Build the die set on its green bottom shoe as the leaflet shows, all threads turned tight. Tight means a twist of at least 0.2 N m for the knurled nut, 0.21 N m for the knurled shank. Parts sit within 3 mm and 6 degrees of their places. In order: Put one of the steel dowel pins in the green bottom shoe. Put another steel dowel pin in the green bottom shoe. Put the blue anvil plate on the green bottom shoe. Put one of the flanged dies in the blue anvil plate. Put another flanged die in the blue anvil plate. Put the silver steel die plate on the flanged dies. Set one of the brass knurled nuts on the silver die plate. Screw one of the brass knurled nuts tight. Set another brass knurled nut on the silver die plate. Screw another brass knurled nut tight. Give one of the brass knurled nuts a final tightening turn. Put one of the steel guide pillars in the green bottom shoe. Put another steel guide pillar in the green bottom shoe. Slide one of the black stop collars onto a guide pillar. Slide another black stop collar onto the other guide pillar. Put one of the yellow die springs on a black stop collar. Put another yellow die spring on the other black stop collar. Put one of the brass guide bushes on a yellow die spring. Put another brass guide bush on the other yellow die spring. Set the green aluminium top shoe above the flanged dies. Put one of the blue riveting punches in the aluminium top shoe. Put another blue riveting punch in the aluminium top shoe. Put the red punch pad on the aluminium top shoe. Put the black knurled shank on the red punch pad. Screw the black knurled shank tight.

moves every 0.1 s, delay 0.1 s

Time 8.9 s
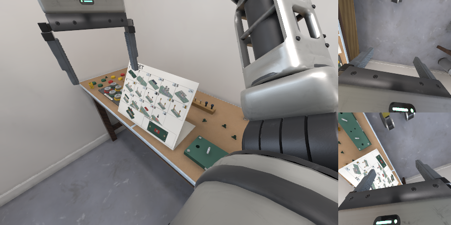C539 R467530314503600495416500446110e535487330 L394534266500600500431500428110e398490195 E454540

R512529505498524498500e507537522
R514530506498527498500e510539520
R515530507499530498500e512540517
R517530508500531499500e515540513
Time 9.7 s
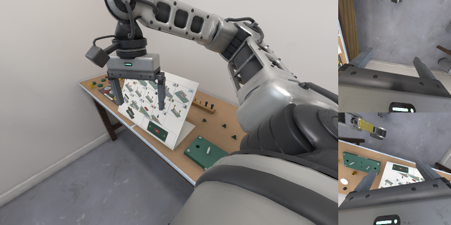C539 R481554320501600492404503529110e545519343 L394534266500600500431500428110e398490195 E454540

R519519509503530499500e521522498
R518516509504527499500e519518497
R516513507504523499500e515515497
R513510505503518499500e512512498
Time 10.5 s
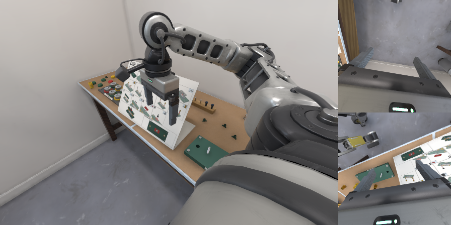C539 R492564326500600500439500579110e559532341 L394533266500600500431500428110e398490195 E454540

hold
hold
R511499500499504500500
R524498499499508500500
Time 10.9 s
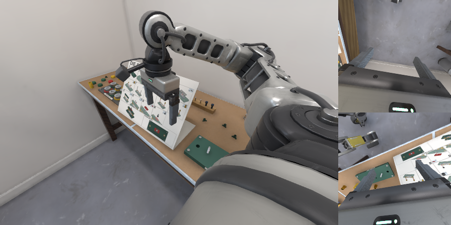C539 R494564326500600500440500580110e561532341 L394533266500600500431500428110e398490195 E454540

R539498500499511501500
R550499503499513501460
R556500506499514501460
R556501509500514501460
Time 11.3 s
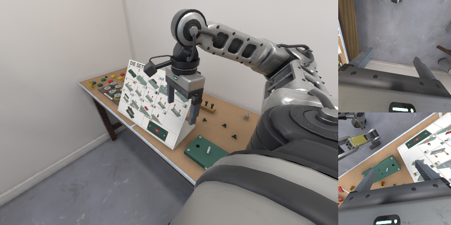C539 R511564327498600499454500589092e577531333 L394533266500600500431500428110e398490195 E454540

R555503513500514501460
R553505517499515501460
R551508522499517501487
R548511528500518501500
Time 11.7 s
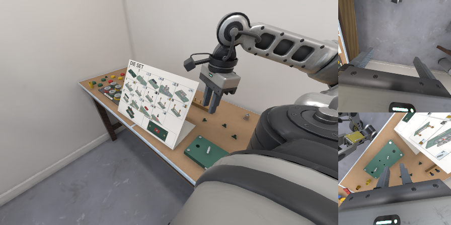C539 R534565333496600498474500597026e599528310 L394533266500600500431500428110e398490195 E454540

R543514534500518500500
R537516539500518501500
R530519544500518501500e500502502
R523522547501518501500
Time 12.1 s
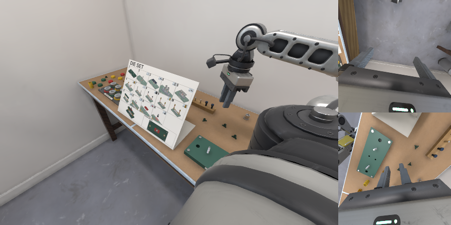C539 R554573351493600499505501600026e605526298 L394533266500600500430500428110e398490195 E454540

R513524550501518501500
R506525552501518501500
R499525553501516501500
R493525553501515501500
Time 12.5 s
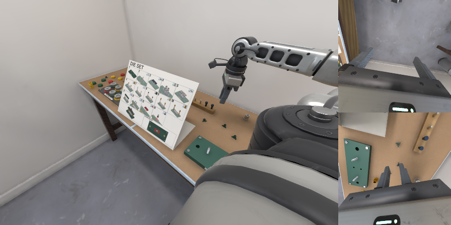C539 R558582369492600502528501596026e602527306 L394534266500600500431500428110e398490195 E454540

R487526552501515501500
R483526551501514501500
R480525550501513501500
R477525549501513501500
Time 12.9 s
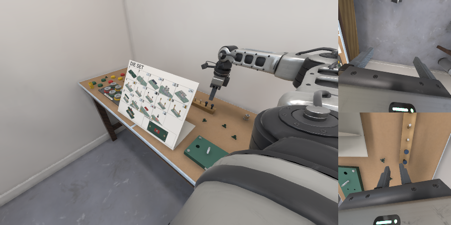C539 R553593391491600504547501588026e590531322 L394534266500600500431500428110e398490195 E454540

R473525547502513501500
R472523544502512501500
R476517534501511500500
R481512523501509500500
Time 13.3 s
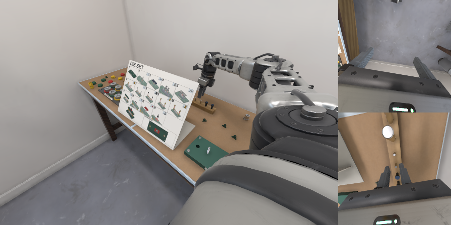C539 R544603410491599507563501578026e571538336 L394534266500600500431500428110e398490195 E454540

R488506512
hold
hold
hold
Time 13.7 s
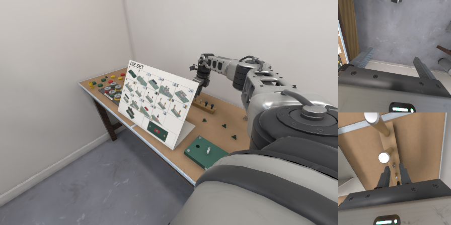C539 R541605415491599508567500574026e560541340 L394533266500600500431500428110e398490195 E454540

R497505500
R496512499500501500500
R497518499
R499519500
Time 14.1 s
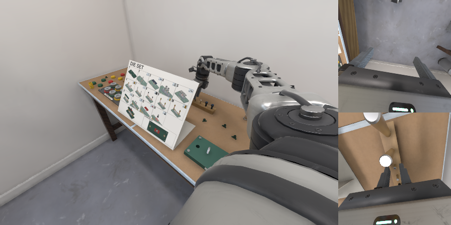C539 R540609414491599508568500574026e560541340 L394534266500600500431500428110e398490195 E454540

R500514500
R500507500
R500503500
hold
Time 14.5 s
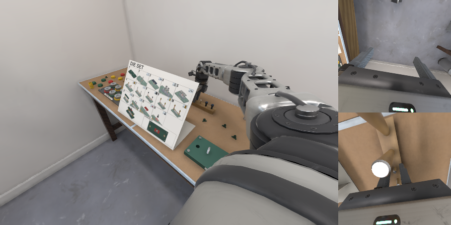C539 R540614414491599508568500574026e558544341 L394534266500600500431500428110e398490195 E454540

hold
R500500500500500500474
hold
hold
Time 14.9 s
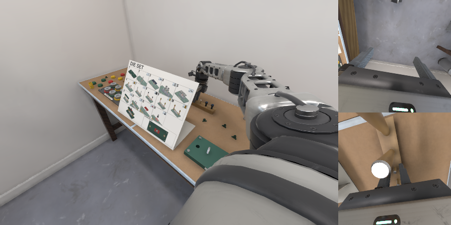C539 R540614414491599508568500574007e558544341 L394534266500600500431500428110e398490195 E454540

hold
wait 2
R500489500
R500477499
R502467494
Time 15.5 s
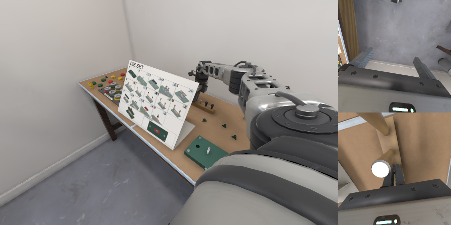C540 R540613414491599508568500574006e558543340 L394534266500600500431500428110e398490195 E454540

R504464487
R508469475
R511478462
R512487461
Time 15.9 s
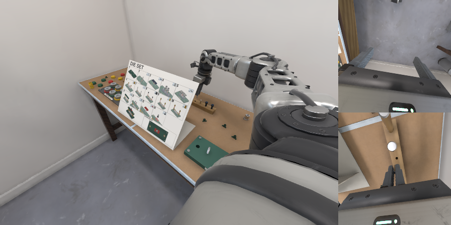C539 R542598406491599509568499574006e576535333 L394534266500600500431500428110e398490195 E454540

R510493468
R506498481
hold
R500501499
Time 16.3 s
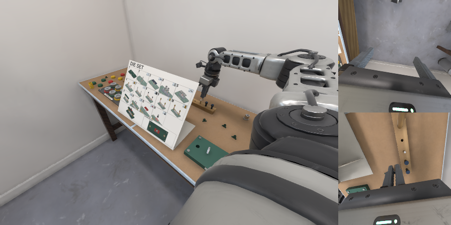C539 R546595395491599509568500573006e584533327 L394534266500600500431500428110e398490195 E454540

hold
hold
B502500504
B506500511
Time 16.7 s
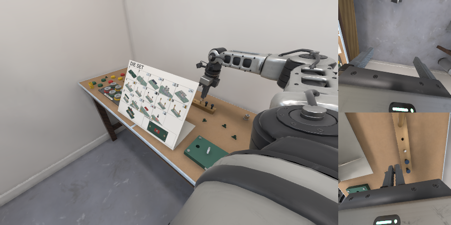C539 R546595395491599508568500574006e584533327 L394533266500600500431500428110e398490195 E454540

B508500513
hold
hold
hold
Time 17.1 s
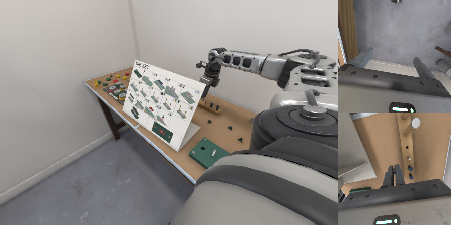C540 R546595395491599508568500574006e585533327 L394534266500600500431500428110e398490195 E454540

hold
hold
hold
hold
R504499494500493500500
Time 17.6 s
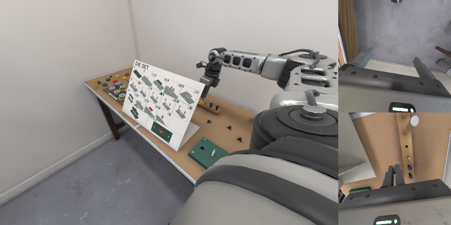C539 R546595395491599508568500574006e584533327 L394534266500600500431500428110e398490195 E454540

R510497486500485500500
R520494471500477500500
R526493457500470500500
R526494446499466500500
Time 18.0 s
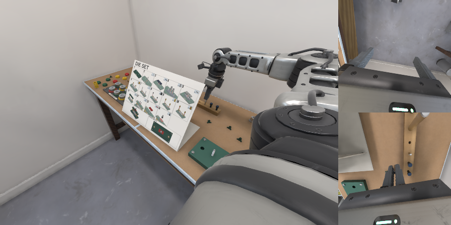C540 R550594389490599507551500586006e590531322 L394534266500600500431500428110e398490195 E454540

R523496440499465500500e530485454
R519499437499464500500e527489451
R514501435499464500500e522490451
R509504434499464500500e517490452
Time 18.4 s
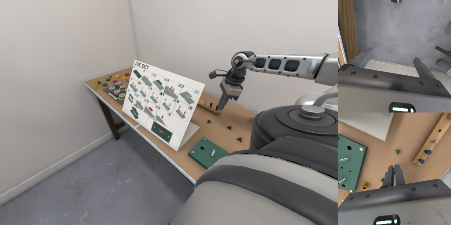C539 R561592361488599500496499600006e605523297 L394534266500600500431500428110e398490195 E454540

R504508434499464500500e512490455
R498512435499464500500e508493460
R493515437499465500500e506494464
R489518443499467500500
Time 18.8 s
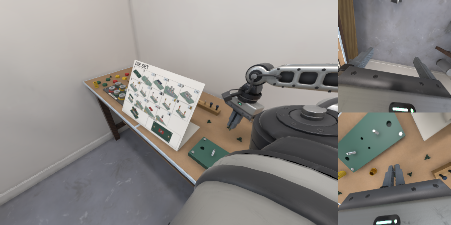C539 R562596333490599494445500584006e609520279 L394533266500600500431500428110e398490195 E454540

R487521450499470500500
R489521465499476500500
R493518480499484501500
R497511492500492501500
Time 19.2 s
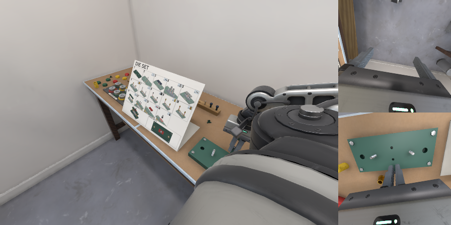C539 R557604315493599490419500558006e609518277 L394534266500600500431500428110e398490195 E454540

R499503498500497500500
Re501504499
hold
hold
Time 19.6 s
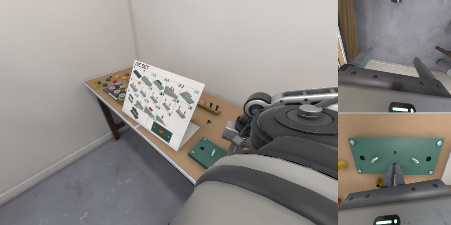C539 R556606313494599490414500551006e609519278 L394534266500600500431500428110e398490195 E454540

R500504500
R500508499
R500508499
R500507500
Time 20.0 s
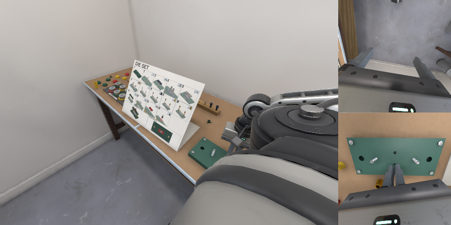C539 R556608313494599489414500551006e609519279 L394533266500600500431500428110e398490195 E454540

R500507500
R500508500
hold
hold
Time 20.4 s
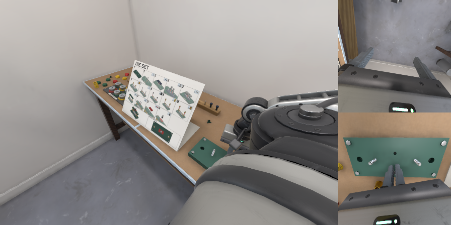C539 R556611313494599490414500552006e609520281 L394534266500600500431500428110e398490195 E454540

hold
R501506501
R502508502
R502510502
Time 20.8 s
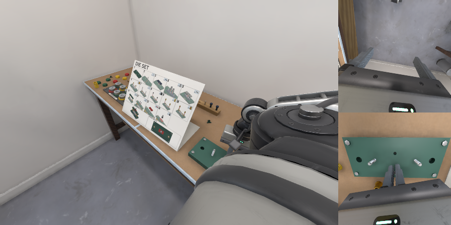C539 R557611313494599489414500551006e609520281 L394534266500600500431500428110e398490195 E454540

R502513502
R502514501
R502514501
R502515501
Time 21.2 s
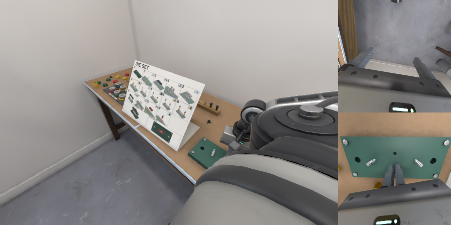C539 R557613313494599490414500551006e609520282 L394534266500600500431500428110e398490195 E454540

R501515501
hold
hold
R501505500
R500501500500501500510
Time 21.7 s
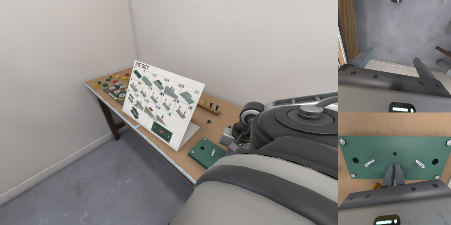C539 R557614313494599489414500551006e609520284 L394534266500600500431500428110e398490195 E454540

R500500499
hold
hold
R500499501
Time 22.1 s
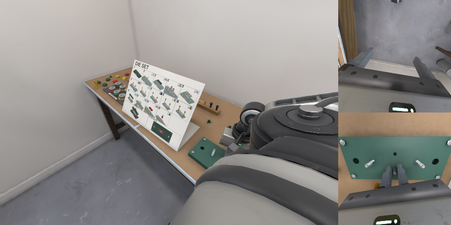C539 R557614313494599489415500552016e609520283 L394533266500600500431500428110e398490195 E454540

R500493501e501501494
R500487500
R499482500
R500480499
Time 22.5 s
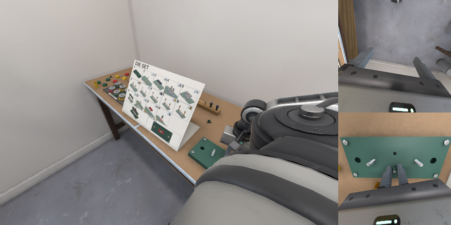C539 R556611313494599490415500552016e609520281 L394533266500600500431500428110e398490195 E454540

R500487500
R500496500
hold
hold
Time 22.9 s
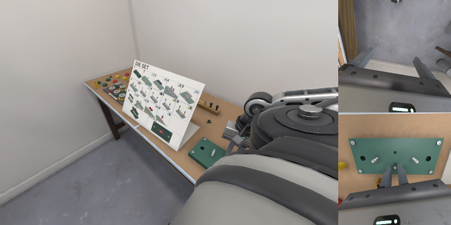C539 R556606313494599490415500552016e609518278 L394533266500600500431500428110e398490195 E454540

R501500501504500498483
R501500502504500497500
hold
hold
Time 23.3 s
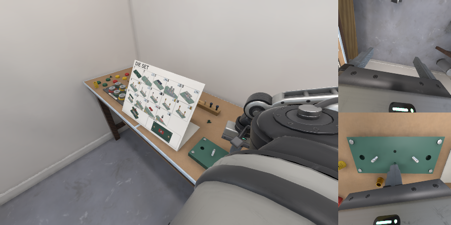C539 R557606313496600493415500552000e609517278 L394533266500600500431500428110e398490195 E454540

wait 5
R500499500
hold
hold
R501500500
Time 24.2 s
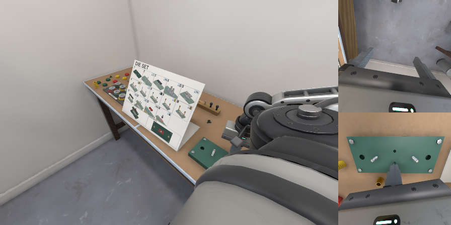C539 R557606313496600493415500552000e609517278 L394533266500600500431500428110e398490195 E454540

hold
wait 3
R500499500
hold
hold
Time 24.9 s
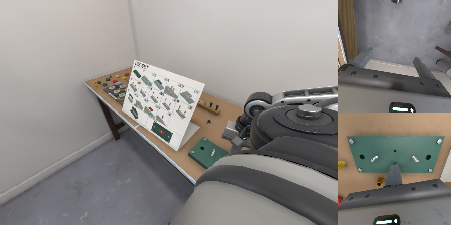C539 R557605313496600493415500552000e609517277 L394533266500600500431500428110e398490195 E454540

R500500500
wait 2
R500497501
hold
R500498500
hold
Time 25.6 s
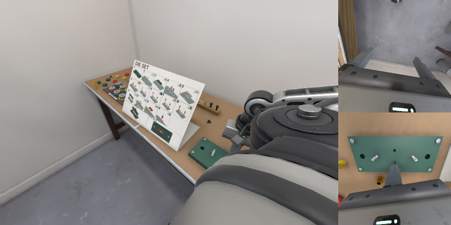C539 R557604314496600493415500552000e609517277 L394533266500600500431500428110e398490195 E454540

hold
hold
R499503500496500503500e501505502
R499506500493500505500
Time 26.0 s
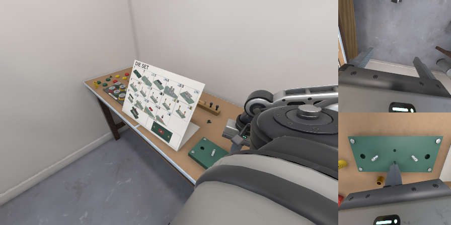C539 R557604314496600492415500552000e609517277 L394533266500600500431500428110e398490195 E454540

R500508500494500504500
R500508500
R501508501
R502508501
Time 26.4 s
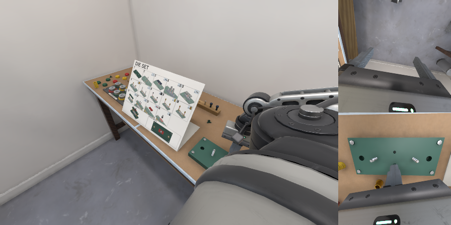C539 R557608314491599485415500552000e609519279 L394533266500600500431500428110e398490195 E454540

R502510501
R502513501
R502514501
hold
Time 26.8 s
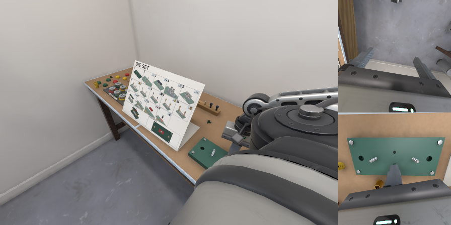C539 R557608314491599486415500552000e609519281 L394534266500600500431500428110e398490196 E454540

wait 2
R501507500
R500501500
R500496500
R500492500e501499494
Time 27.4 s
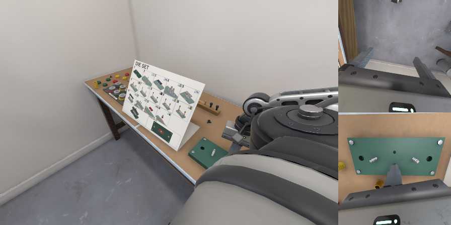C539 R557608314491599485415500552000e609519280 L394534266500600500431500428110e398490195 E454540

R500494499e500501496
hold
R500500500
hold
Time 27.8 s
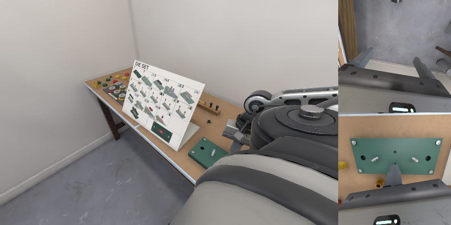C539 R557606313491599485415500552000e609519278 L394533266500600500431500428110e398490195 E454540

R500500502500501500500
R504498509501507500500
R509496520501514499500
R514494537502522498500
R517493553502528498526e499509517
